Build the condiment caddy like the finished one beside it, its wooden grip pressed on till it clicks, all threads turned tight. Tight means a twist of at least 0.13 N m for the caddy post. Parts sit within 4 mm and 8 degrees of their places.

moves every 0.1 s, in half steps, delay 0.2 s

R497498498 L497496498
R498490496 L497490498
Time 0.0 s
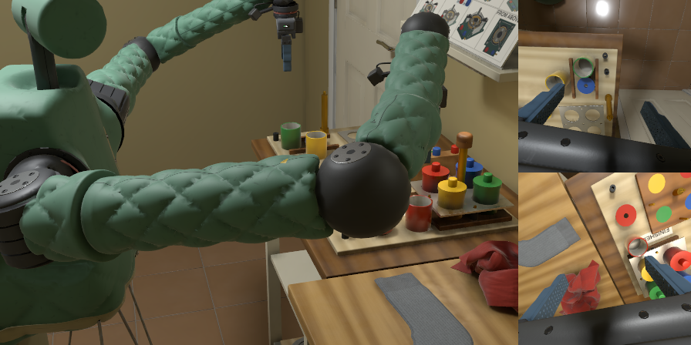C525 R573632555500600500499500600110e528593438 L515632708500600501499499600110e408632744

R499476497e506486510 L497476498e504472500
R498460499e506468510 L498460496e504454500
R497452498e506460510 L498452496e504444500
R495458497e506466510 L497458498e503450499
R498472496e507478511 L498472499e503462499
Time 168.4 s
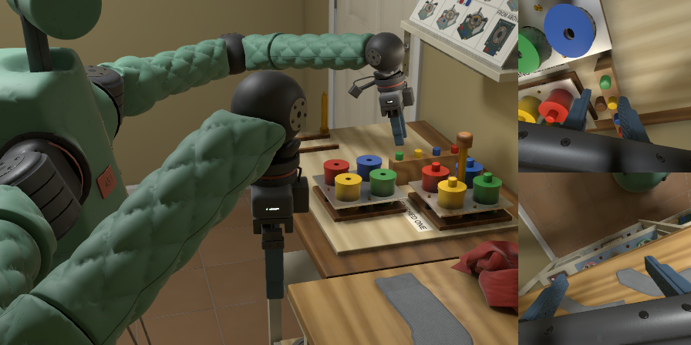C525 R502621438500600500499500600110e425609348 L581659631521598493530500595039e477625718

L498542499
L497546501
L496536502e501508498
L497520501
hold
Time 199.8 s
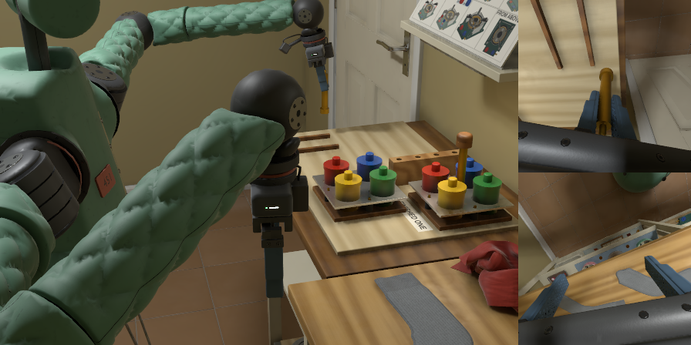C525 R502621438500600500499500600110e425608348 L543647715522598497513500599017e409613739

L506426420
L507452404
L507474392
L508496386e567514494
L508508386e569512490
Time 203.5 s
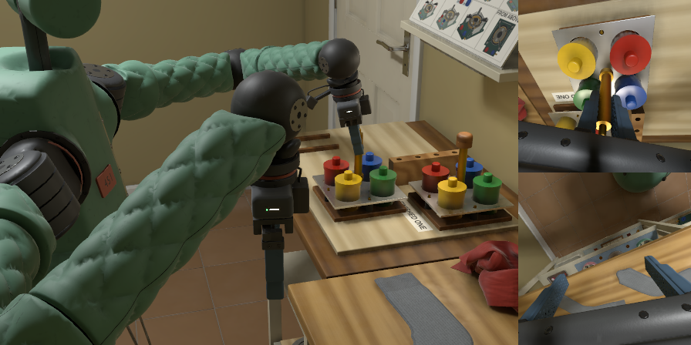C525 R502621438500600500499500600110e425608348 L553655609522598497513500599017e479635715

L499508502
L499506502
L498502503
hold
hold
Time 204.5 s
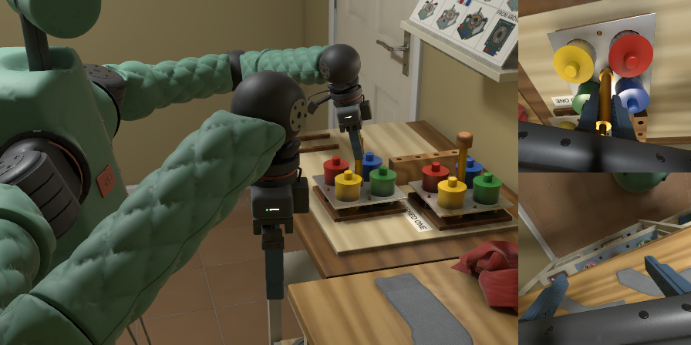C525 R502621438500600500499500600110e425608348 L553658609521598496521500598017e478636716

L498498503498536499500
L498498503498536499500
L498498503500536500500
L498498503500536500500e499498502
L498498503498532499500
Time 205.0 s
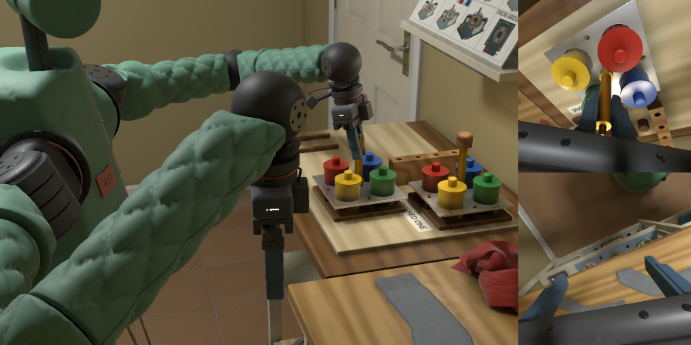C525 R502621438500600500499500600110e425608348 L553658608519598490548500588017e477636717

L498498503498524499513
L498498503498512499500
hold
hold
L497498501502500501500
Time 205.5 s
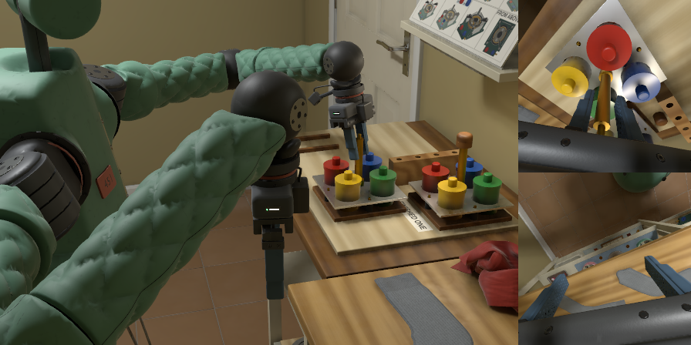C525 R502621438500600500499500600110e425608348 L553658609517598486565500576030e475636718

L497498501504494505500
L499500502507486509500
L499500502507480511500
L499500502510476515500
L496498502510474515500
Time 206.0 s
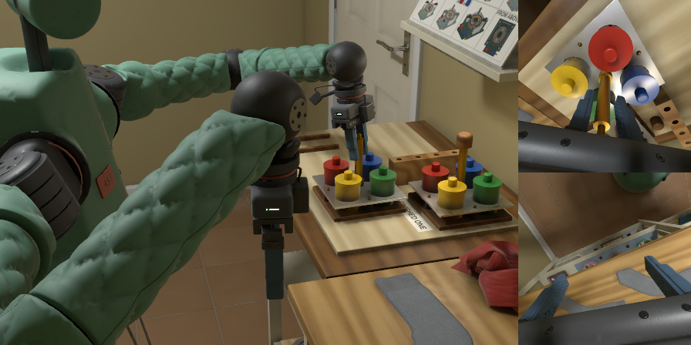C525 R502621438500600500499500600110e425608348 L553658609512599491558500581030e479636716

L497498501510476515500
L497498501508480514500
L497498501505486510500
L496498502502492504500
hold
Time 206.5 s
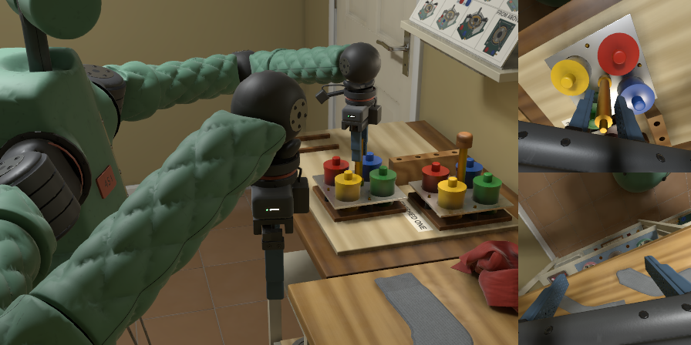C525 R502621438500600500499500600110e425608348 L553659609501600500541500591030e486635711

hold
hold
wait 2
L499500502
hold
hold
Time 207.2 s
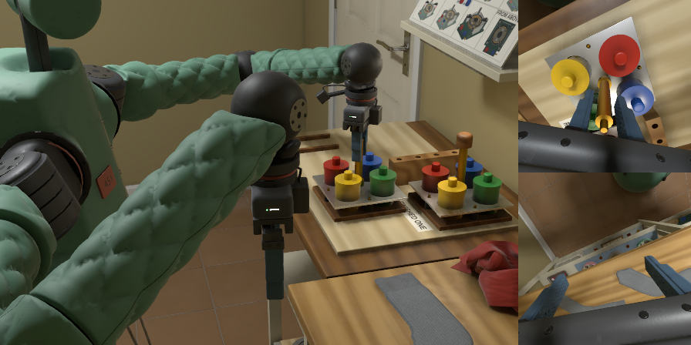C525 R502621438500600500499500600110e425608348 L553659609500600500540500592030e486635711

hold
L497498501500544500483
L498498499500588500500e508494495
L498498499500606500500
L497498501498606499500
L496498502498608499500
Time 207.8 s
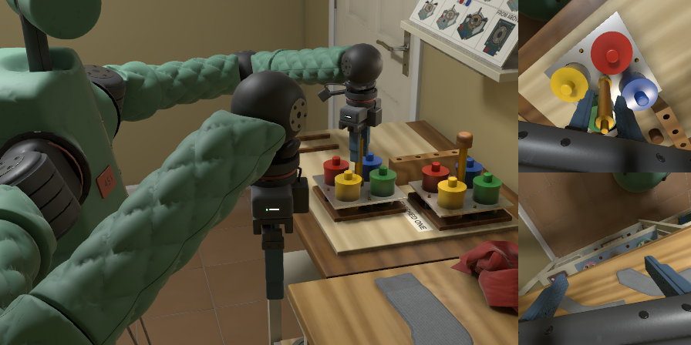C525 R502621438500600500499500600110e425609348 L553659608500600500573500568018e486634711

L498498503498608499500
L498498503500608500493
L498498503500606500504e504496498
L499498502498606499500
L501498503500608500500
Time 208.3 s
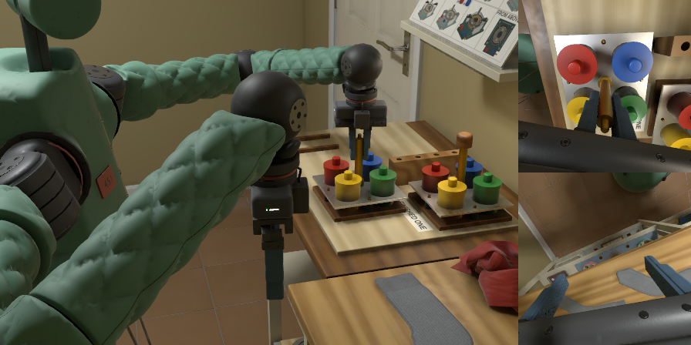C525 R502621438500600500499500600110e425608348 L553659608500600500599500486018e486635711

L501498503498608499500
L501498503498608499500
L501498503498608499500e504496498
L501498503498608499500
L502498501498608499500
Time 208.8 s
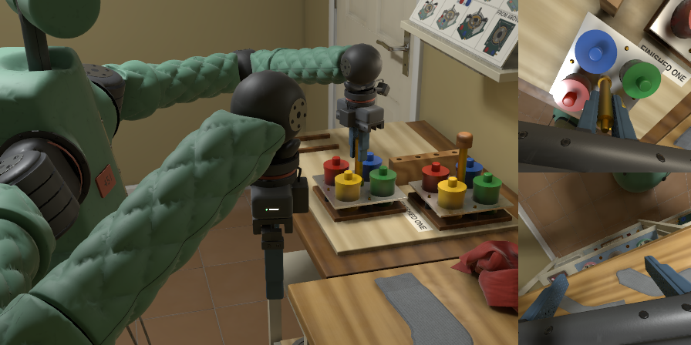C525 R502621438500600500499500600110e425608348 L552659609500600500544500410017e486634711

L502498501498610499500
L502498501498608499500
L500498500498594499510e505498496
L501498498498520499500
L500498500500436500500
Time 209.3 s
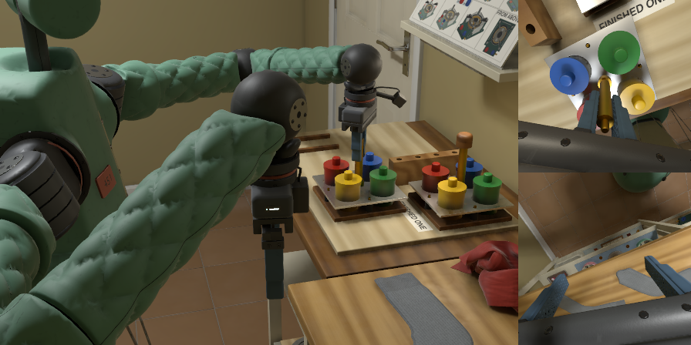C525 R502621438500600500499500600110e425608348 L552659609500600501450501414017e486634711

L497498501499394502500
L496496502500386500500e505500496
L498496503500388500500
L499496502500390500500
L497500501500388500500
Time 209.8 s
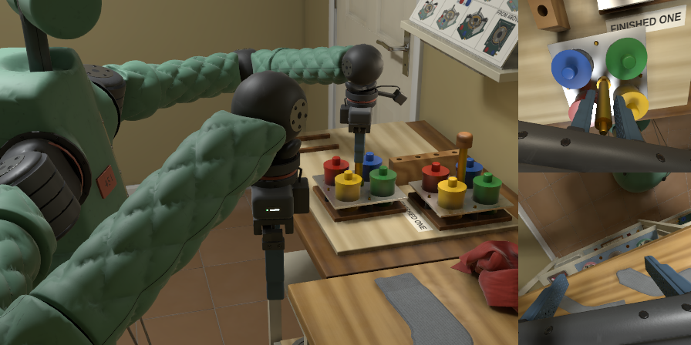C525 R502621438500600500499500600110e425608348 L553659608500600500492500400027e486634711

L497498501500390500500
L499498502500390500500e505502496
L499498502500386500500
L498498503502386501500
L496496502500388500500
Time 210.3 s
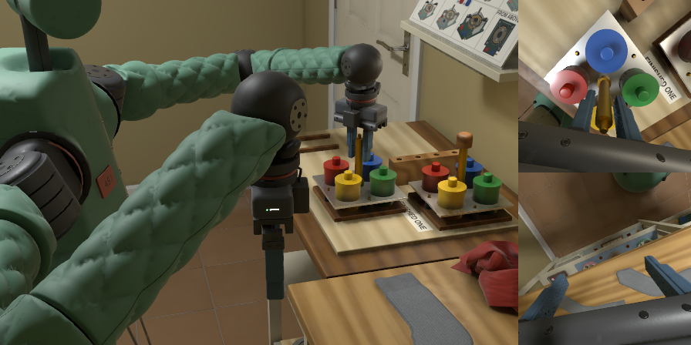C525 R502621438500600500499500600110e425608348 L553659608500600500586500450027e486634711

L497498501500390500500e505502496
L499498502499386502500
L499498502499388502500
L496498502500390500500
L496498502502388501500
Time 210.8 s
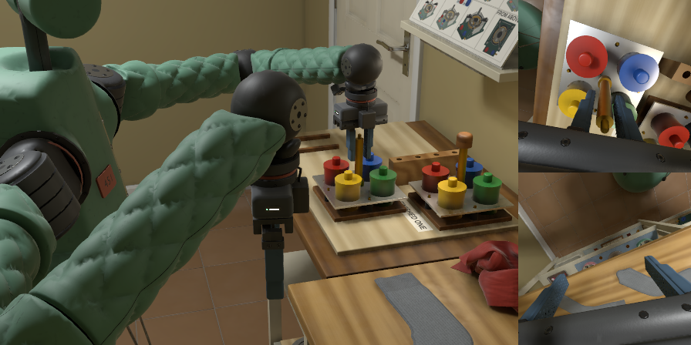C525 R502621438500600500499500600110e425608348 L553659609500600500588500548027e486635711

L499496502500388500500e504502498
L499498502500388500500
L498496503500386500500
L497498501500388500500
L499498502500388500500e504504498
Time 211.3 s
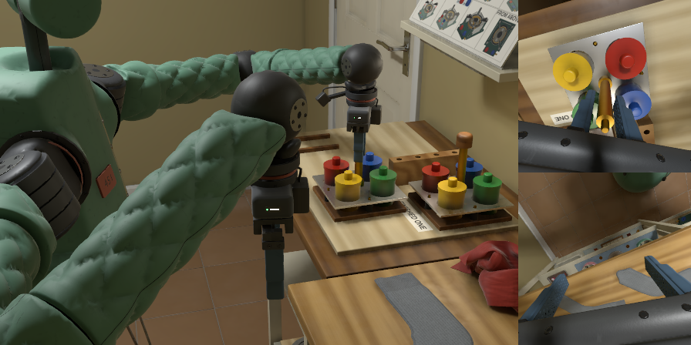C525 R502621438500600500499500600110e425608348 L553659609500600500504500600027e486636711

L499498502500388500500
L498496503500386500500
L496496502499390502500
L496498502499388502500e506500494
L497498501500388500500
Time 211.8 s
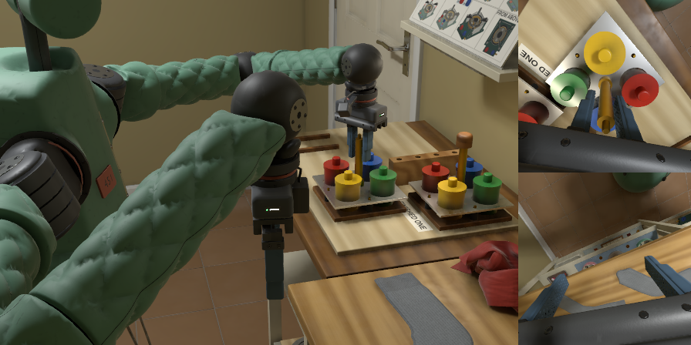C525 R502621438500600500499500600110e425608348 L553659609500600500417500555027e486637711

L499498502500394500500
L499498502500434500500
hold
L496498502500496500500
hold
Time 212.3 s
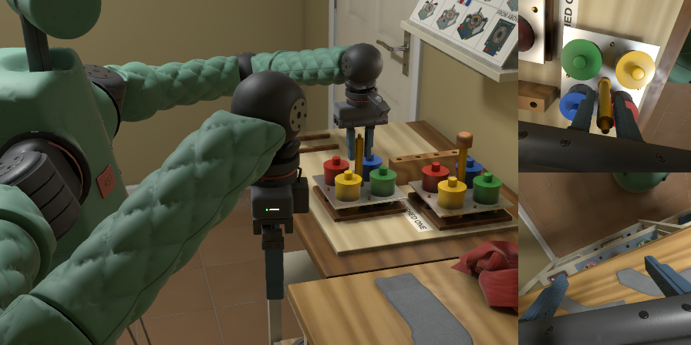C525 R502621438500600500499500600110e425608348 L553659608500600500403500477027e486637710

hold
L499498502500504500500e503494499
L499498502500512500486e505482499
L498496503500546500500
L498498503498584499500
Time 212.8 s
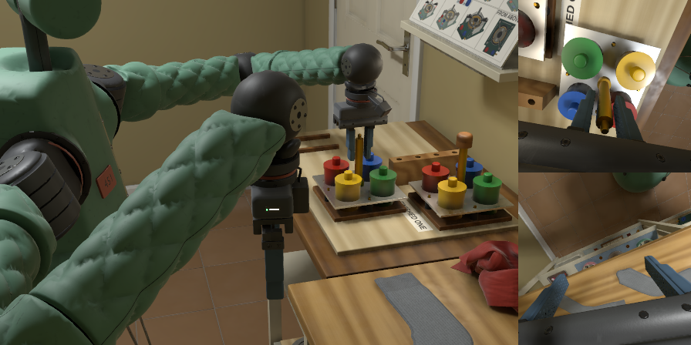C525 R502621438500600500499500600110e425608348 L553659609500600500402500479027e486634711

L499496502498604499493
L499496502498612499500e505498496
L499496502498612499500
L499496502498612499500
L499496502498614499500
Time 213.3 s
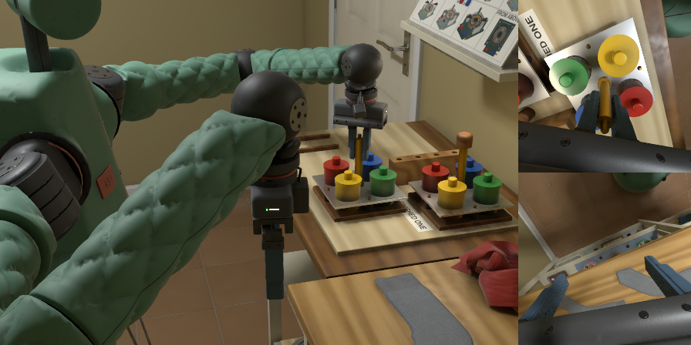C525 R502621438500600500499500600110e425608348 L553659609500600500417500556017e485634711

L499496502498612499500e505498496
L499498502498612499500
L499498502498612499500
L499498502498614499500
L499498502498610499500e504498498
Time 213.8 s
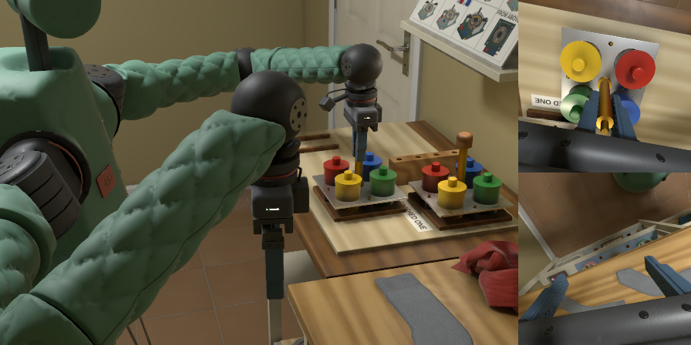C525 R502621438500600500499500600110e425608348 L553659609500600500507500600017e486634711

L499498502498612499500
L499498502498614499500
L499498502498612499500
L499498502498614499500e505496496
L499498502497612501500
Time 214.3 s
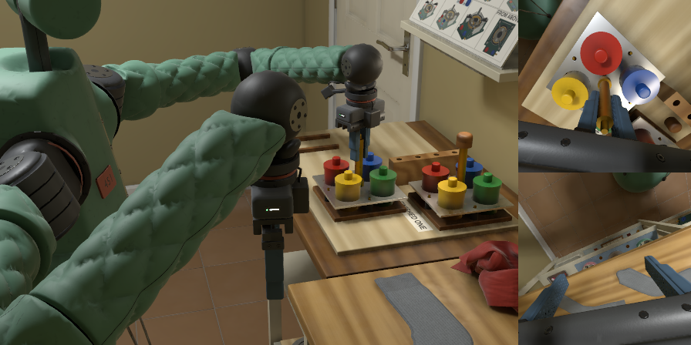C525 R502621438500600500499500600110e425608348 L553659609500600501583500555017e486633711

L499498502497614501500
L499498502497614501500
L499498502497612501500e505498496
L499498502497610501500
L499498502498612499500
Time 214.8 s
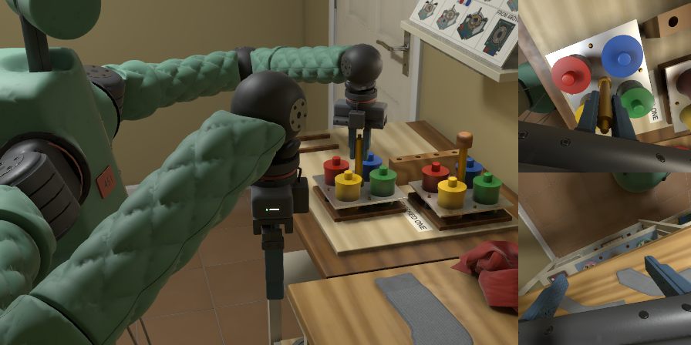C525 R502621438500600500499500600110e425609348 L553659609500600501590500456017e486633711

L499498502498614499500
L499498502498616499500
L499498502498612499500e505496496
L499498502498610499500
L499498502498614499500
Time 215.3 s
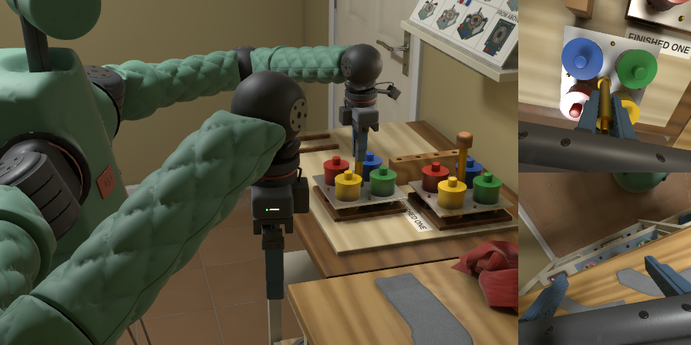C525 R502621438500600500499500600110e425609348 L553659609500600500509500400017e485633712

L499498502500598500510
L499498502500522500500
L499498502497440501500e501500498
L497498501497396501500
L496496502500388500500
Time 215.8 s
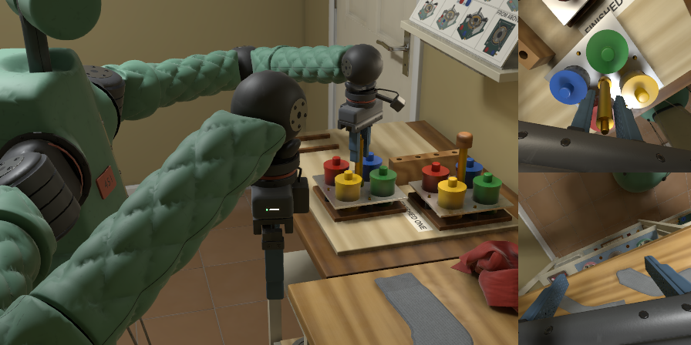C525 R502621438500600500499500600110e425608348 L553659609500600501444501417027e485632712

L496498502502388501500
L499498502502388501500
L497498501500388500500e504504498
L497498501500388500500
L496498502500388500500
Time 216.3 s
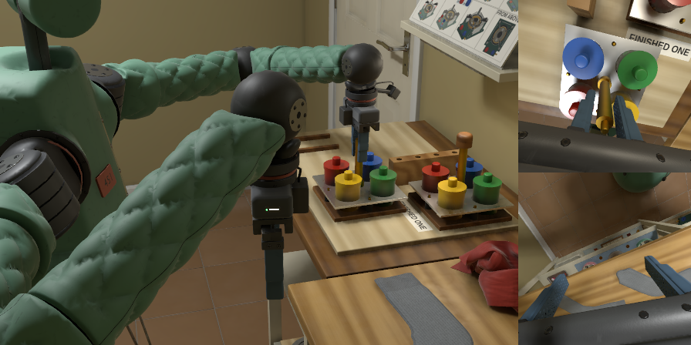C525 R502621438500600500499500600110e425608348 L553659609500600500532500405027e486633711

L499498502500390500500e504502498
L499498502500386500500
L499496502500386500500
L496498502499386502500
L496498502499390502500e505500496
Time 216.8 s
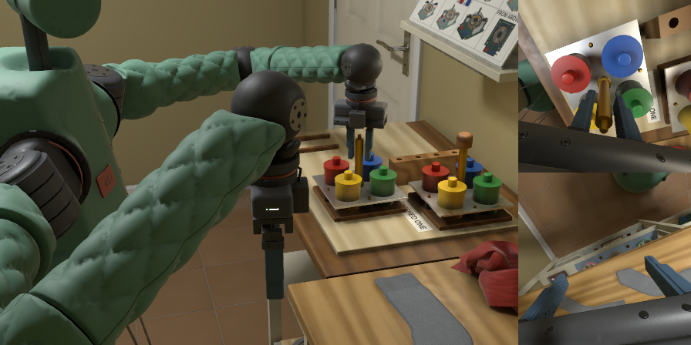C525 R502621438500600500499500600110e425608348 L553659609501600500599499489027e485633711

L499498502502388501500
L499496502502388501500
L497498501500390500500
L498498503500386500500
L498496503500388500500e504500498
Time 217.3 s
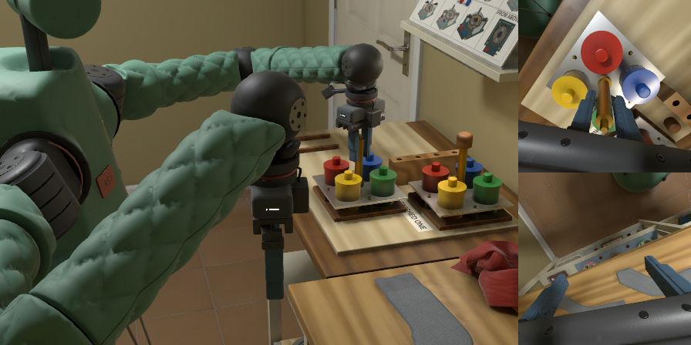C525 R502621438500600500499500600110e425608348 L553659609500600500561500579027e486633711

L499496502500386500500
L497496501500390500500
L497498501500390500500
L499498502500386500500
L499498502500386500500e504500498
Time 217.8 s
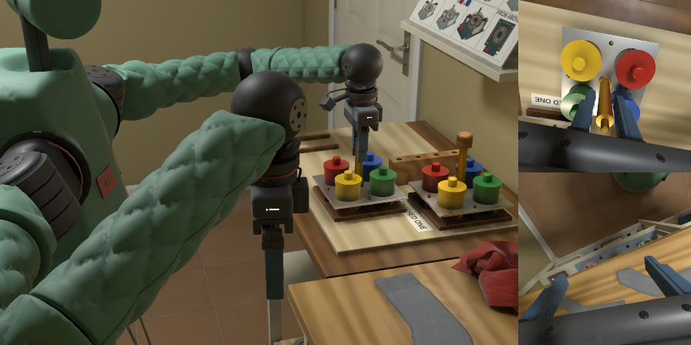C525 R502621438500600500499500600110e425608348 L553659609500600500465500594027e486634711

L496498502500386500500
L496496502500390500500
L499498502500388500500
L499498502500394500500
L499498502500434500500
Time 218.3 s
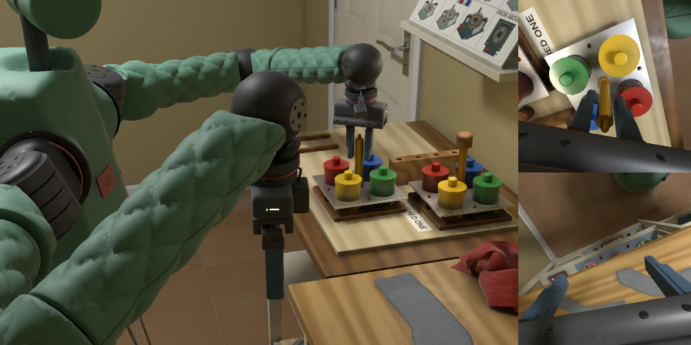C525 R502621438500600500499500600110e425608348 L553659609500600500402500518027e486634711

L496498502500474500500
hold
hold
L499498502500546500486e503498499
L499498502498592499500
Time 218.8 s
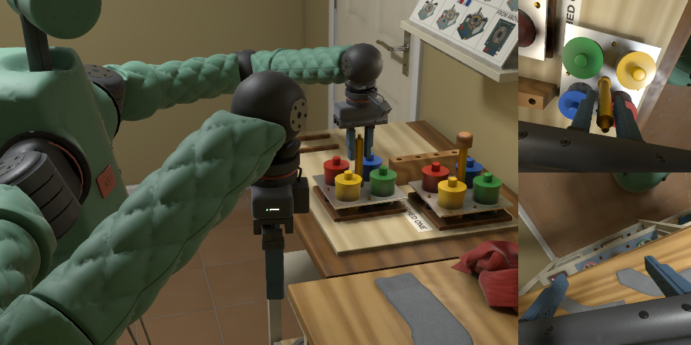C525 R502621438500600500499500600110e425608348 L553659609500600500403500477027e486635711

L499498502498612499500
L497498501500614500500
L499498502500614500500e507496497
L499498502498614499500
L499498502498614499493
